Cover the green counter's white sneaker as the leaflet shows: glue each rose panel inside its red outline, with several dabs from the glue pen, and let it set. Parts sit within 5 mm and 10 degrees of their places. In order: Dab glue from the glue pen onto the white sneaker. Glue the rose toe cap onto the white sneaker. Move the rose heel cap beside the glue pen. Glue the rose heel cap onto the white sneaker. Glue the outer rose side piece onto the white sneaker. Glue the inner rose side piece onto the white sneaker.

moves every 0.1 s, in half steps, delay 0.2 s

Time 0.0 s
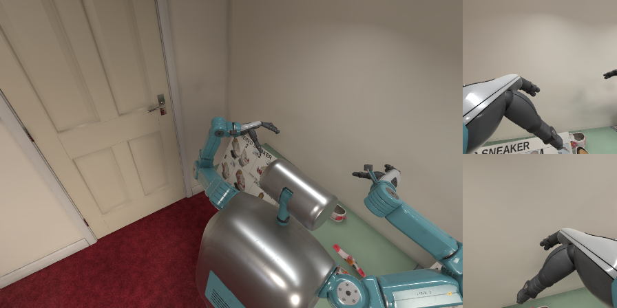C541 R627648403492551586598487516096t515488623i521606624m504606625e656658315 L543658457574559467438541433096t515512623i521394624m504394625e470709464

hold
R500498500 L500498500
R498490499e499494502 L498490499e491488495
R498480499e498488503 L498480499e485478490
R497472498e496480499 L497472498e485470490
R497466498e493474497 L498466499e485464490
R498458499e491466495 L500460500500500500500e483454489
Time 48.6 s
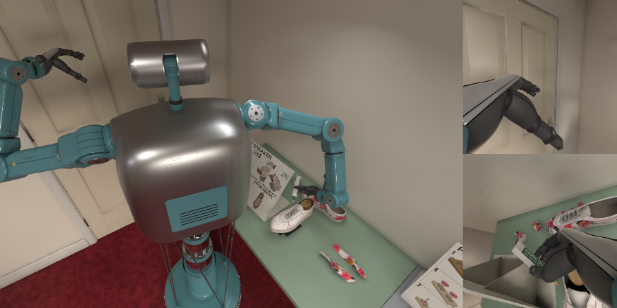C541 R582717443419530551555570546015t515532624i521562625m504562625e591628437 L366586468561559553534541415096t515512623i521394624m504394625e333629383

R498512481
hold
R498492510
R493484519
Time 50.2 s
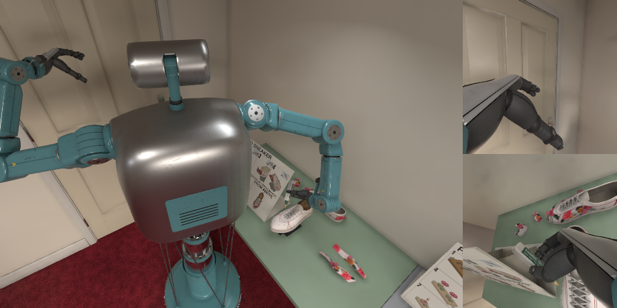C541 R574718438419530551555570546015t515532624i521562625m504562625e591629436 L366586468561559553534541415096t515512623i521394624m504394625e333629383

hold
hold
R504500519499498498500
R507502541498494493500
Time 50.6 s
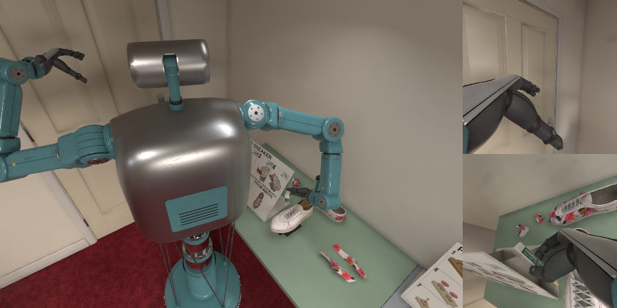C541 R575717440419530551555570546015t515532624i521562625m504562625e592628437 L366586468561559553534541415096t515512623i521394624m504394625e333629383

R512504569495492486500
R516504588492490484500
R519504599492490482500
R518504605492490482500
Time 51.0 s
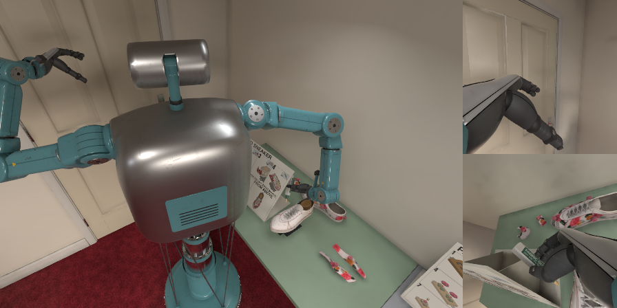C541 R576718448419535547557568547015t515532624i521562625m504562625e592624442 L366586468561559553534541415096t515512623i521394624m504394625e333629383

R519504608490488481500
R519502608491488479500
R517504607491488479500
R511504606491488477500
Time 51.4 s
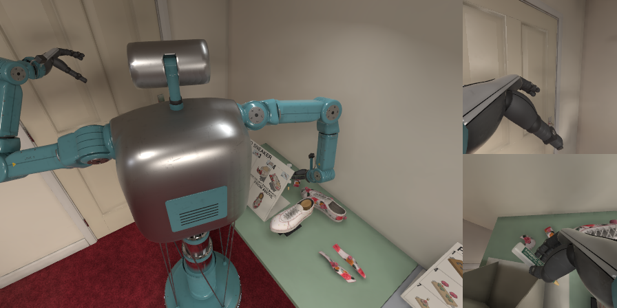C541 R580719470421548538561563548015t515532624i521562625m504562625e590615452 L366586468561559553534541415096t515512623i521394624m504394625e333629383

R503506606492486475500
R495508606490484473500
R487508604491482471500
R477508595491480471500
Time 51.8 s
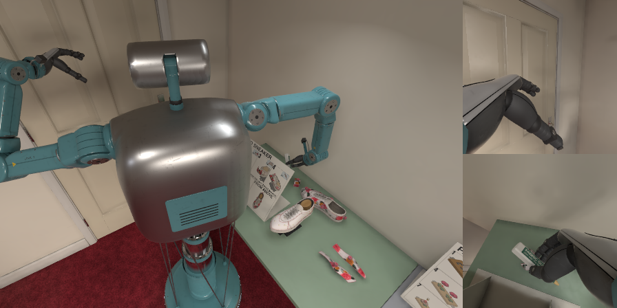C541 R582721492427563527566556550015t515532624i521562625m504562625e589609457 L366586468561559553534541415096t515512623i521394624m504394625e333629383

R473508576492482473500
R473508561495486478500
R470510554495486478500
R460510556494482476500e494550501
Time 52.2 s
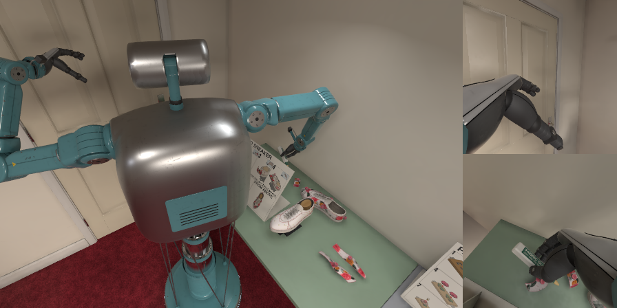C541 R578723512439578513569546556015t515532624i521562625m504562625e588612457 L366586468561559553534541415096t515512623i521394624m504394625e333629383

R450512560495480472500e485558511
R442512560495478470500t502524491m501491496
R441512558495478470500
R441512556495480472500
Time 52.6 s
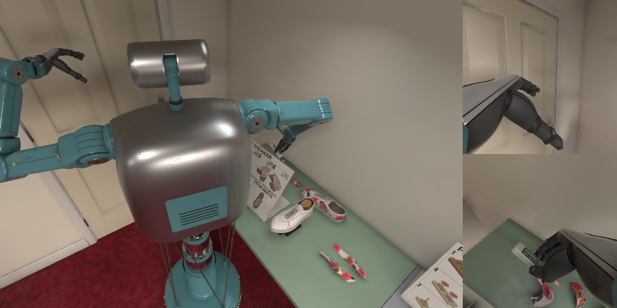C541 R570726523452588502569536563015t515532624i521562625m504562625e587623457 L366586468561559553534541415096t515512623i521394624m504394625e333629383

R441512556495480472500
R439514555495478470500
R440516553495478472500
R447524547496482476500
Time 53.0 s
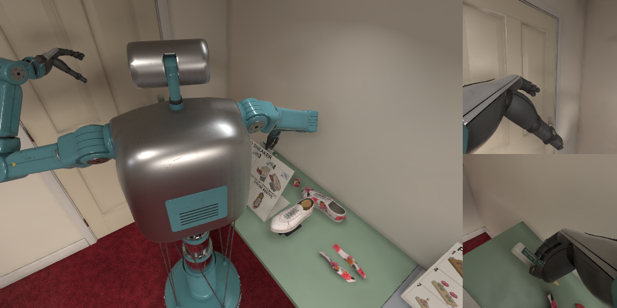C541 R559729535473596492564525572015t515532624i521562625m504562625e579638463 L366586468561559553534541415096t515512623i521394624m504394625e333629383

R461532534496488481500
R479538518498492489500
R495536505
R500524498
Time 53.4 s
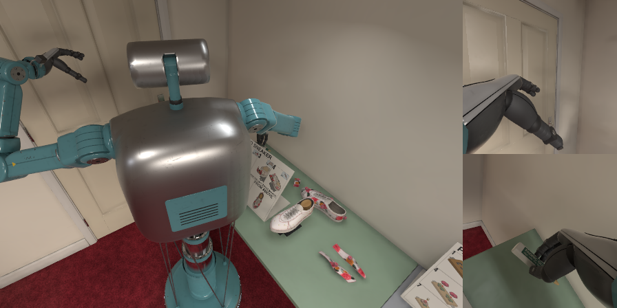C541 R548734545492599485558517580015t515532624i522562625m504562625e565649472 L366586468561559553534541415096t515512623i521394624m504394625e333629383

hold
hold
R502502500
R502516500
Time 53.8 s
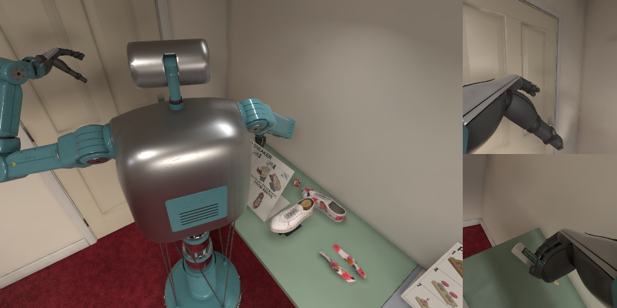C541 R548739546494599485557516581015t515532624i522562625m504562625e561652473 L366586468561559553534541415096t515512623i521394624m504394625e333629383

R500532500500502500500
R500544502500502498500
R500548502
R500542500
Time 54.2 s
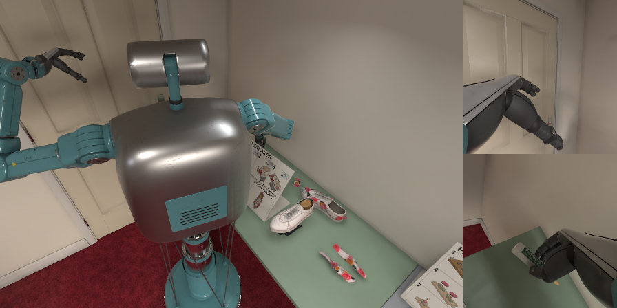C541 R548743546493599485557516580015t515532624i522562625m504562625e559653474 L366586468561559553534541415096t515512623i521394624m504394625e333629383

R500530500
R500522500
R500518500
R502510500
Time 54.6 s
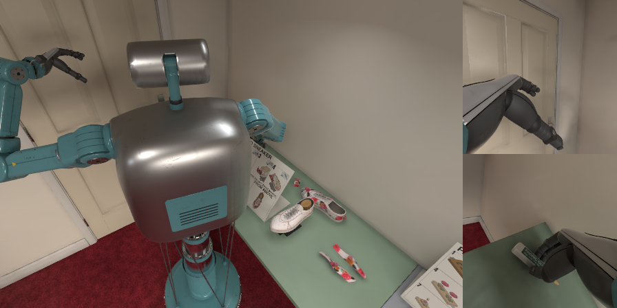C541 R548751546494599485558516580015t515532624i522562625m504562625e551657475 L366586468561559553534541415096t515512623i521394624m504394625e333629383

R500504500
hold
hold
Rt501513496i499491497m500496498
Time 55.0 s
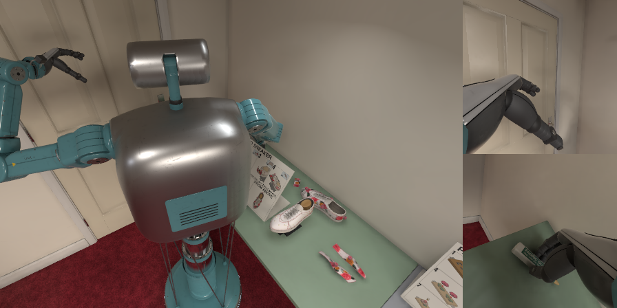C541 R548754546494599485558515580015t515531624i521561625m504562625e549659475 L366586468561559553534541415096t515512623i521394624m504394625e333629383

Rt500501500i500499500m500499500
Rt500499500i500501500m500501500
Rt500499500i500502500m500502500
Rt500499500i500502500m500503500
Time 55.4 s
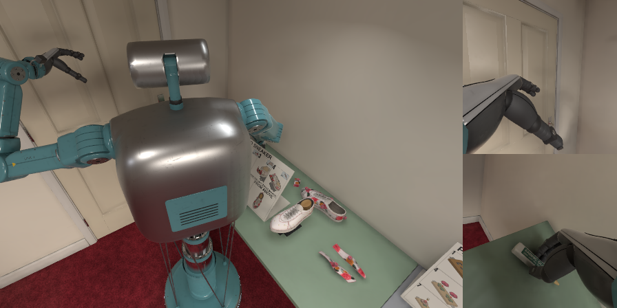C541 R548754546494599485558515580017t515530624i521562625m504562624e549659475 L366586468561559553534541415096t515512623i521394624m504394625e333629383

Rt500498500i500503500m500503500
Rt500491499i500509500m500508500
hold
Rt500494500m500506501
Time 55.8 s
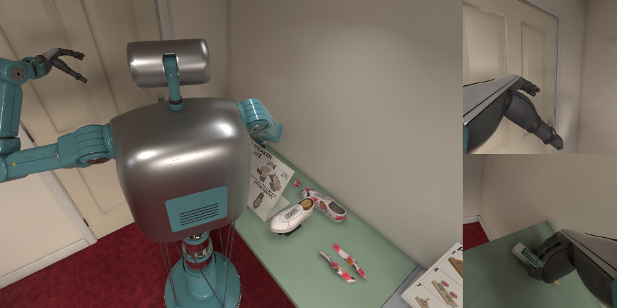C541 R548754546494599485558515580022t515528624i521565625m504565625e549659475 L366586468561559553534541415096t515512623i521394624m504394625e333629383

hold
R500492500i500502501
R500476500
R500460500i500501500
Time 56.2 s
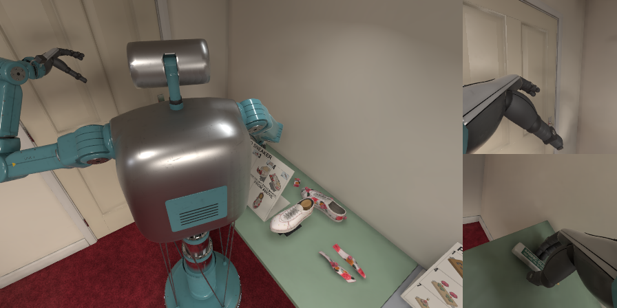C541 R548754546494599485558515580038t515520624i521572625m504573625e549659475 L366586468561559553534541415096t515512623i521394624m504394625e333629383

R500452500
R500456500
R500466500
R500478500i500499500
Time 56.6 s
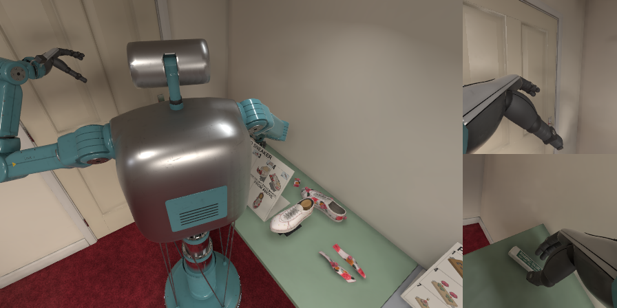C541 R548746546494599486558515580039t515520624i521574625m504573626e556655474 L366586468561559553534541415096t515512623i521394624m504394625e333629383

hold
hold
hold
Ri499502500m500500499
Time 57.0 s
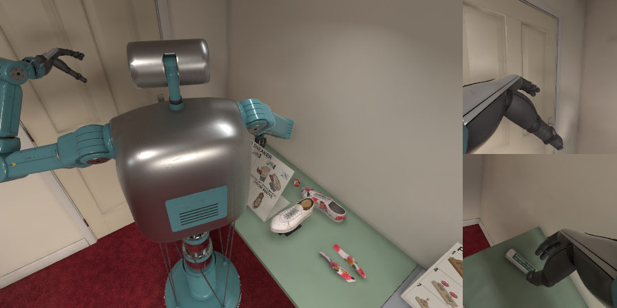C541 R548741546494599485558515580038t515520624i521573625m504573626e559652474 L366586468561559553534541415096t515512623i521394624m504394625e333629383

Rt500493502i498510502m500491495
Rt500481501i497521501m501475477
Rt501476500i496524499m501474462
Rt501476497i498521497m500482461
Ri498514497m501494474
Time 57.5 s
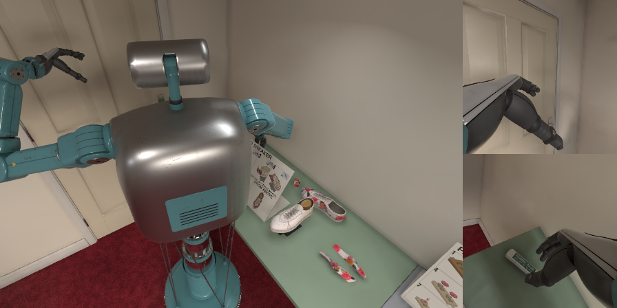C541 R548741546494599485558515580045t515512626i520584627m506561617e559652474 L366586468561559553534541415096t515512623i521394624m504394625e333629383

Ri498507498m501498490
Ri498502499m501500494
hold
Rt500499500
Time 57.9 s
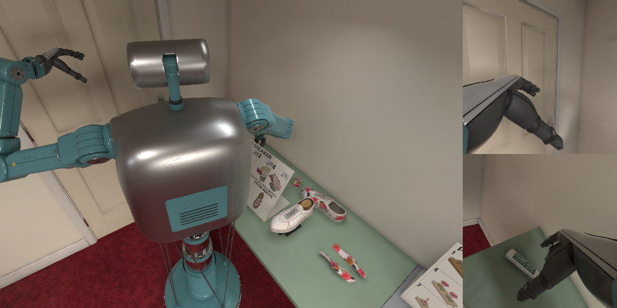C541 R548741546494599485558515580070t516489623i517605624m506544578e559652474 L366586468561559553534541415096t515512623i521394624m504394625e333629383

Rm500500499
hold
hold
hold
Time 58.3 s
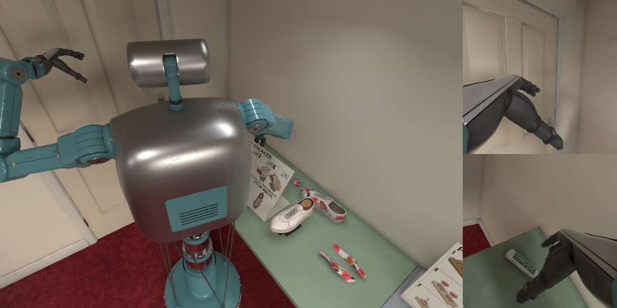C541 R548741546494599485558515580072t515488623i516606624m507544574e559652474 L366586468561559553534541415096t515512623i521394624m504394625e333629383

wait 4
R503480497500506500500t500504501i500489502
R504456491500512498500t500510501i500484502
R508430483502520499500t500511501i500484501
R510410478502526499500t499513500i499488500
R512398476501530496500t499512500i499488500e545458486
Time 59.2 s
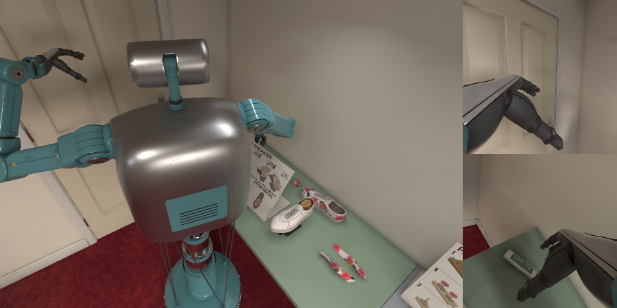C541 R548735544494599486562514577059t516495624i516593626m506544574e565648472 L366586468561559553534541415096t515512623i521394624m504394625e333629383

R510394476501530496500t500512500i500488500
R512392474501532496500t500512500i500488500
R513392472501534496500t500511500i500488500
R516398469502536499500t500510500i500493500
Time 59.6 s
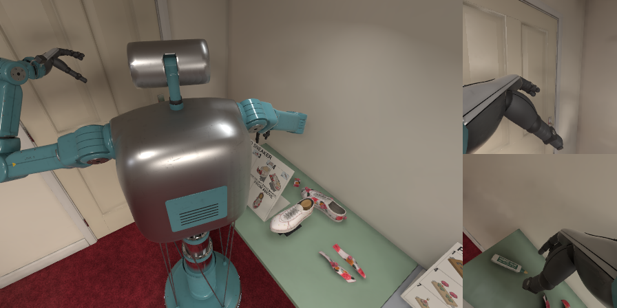C541 R550716540494599490576511564039t515508624i515579625m506544574e572641470 L366586468561559553534541415096t515512623i521394624m504394625e333629383

R519406465502538499500t500509500i500494500
R522420462503538497500t500510500
R522432460505538497500t500502499i500494499
R525446459504538499500t501510498i502486497m500500498
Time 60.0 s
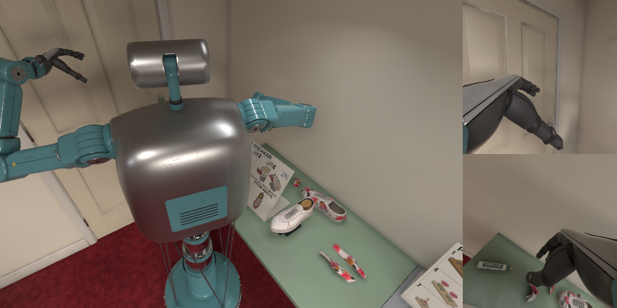C541 R554694533493600494590508542021t515520624i515569626m506544574e578631468 L366586468561559553534541415096t515512623i521394624m504394625e333629383

R526458459504538501500t500503500i500499500m499500500
R527470457504540499500t500506499i500497499m499500500
R527478457506540499500t500499501i499507501m500500501
R529484456506538499500
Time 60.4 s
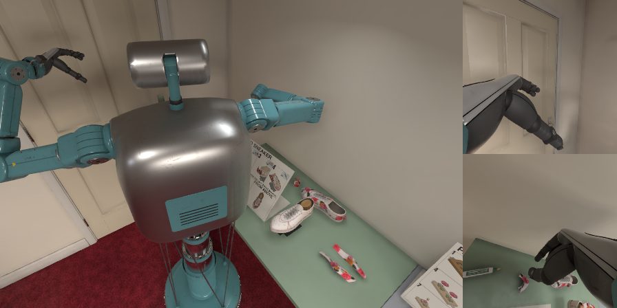C541 R559682525494600500598506516007t515529623i516559624m506544573e583623465 L366586468561559553534541415096t515512623i521394624m504394625e333629383

R529486456506538499500t500498501
R529486456506538499500
R529486456506538501500
R527490457506536499500
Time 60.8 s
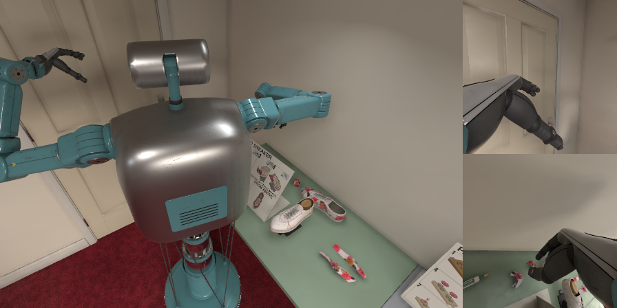C541 R565678516495600508599506488011t515528624i515565625m506544574e586613461 L366586468561559553534541415096t515512623i521394624m504394625e333629383

R525494459506536499500
R524502463506538499500
R521512466507538498500
R517522471507538496500
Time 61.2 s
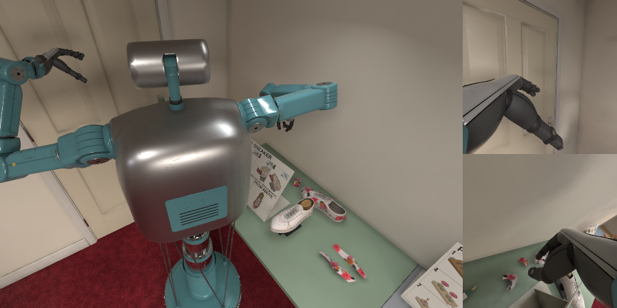C541 R571676507498599514592507461012t515528624i515565625m506544574e588602456 L366586468561559553534541415096t515512623i521394624m504394625e333629383

R514530477507536496500
R513542481507536496500
R510552484507538496500
R505562489508538494500
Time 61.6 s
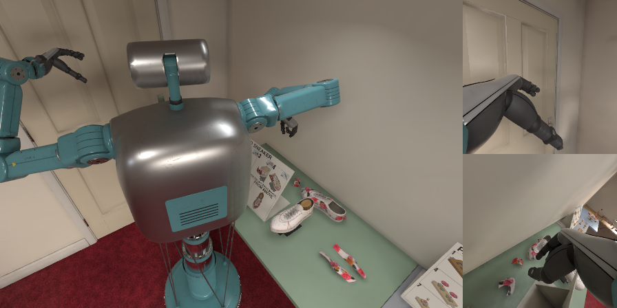C541 R575680500506598519578508438012t515528624i515565625m506544574e589600455 L366586468561559553534541415096t515512623i521394624m504394625e333629383

R502570492508536494500
R501578496508536494500
R500580500508536492500
R498582500508536492500
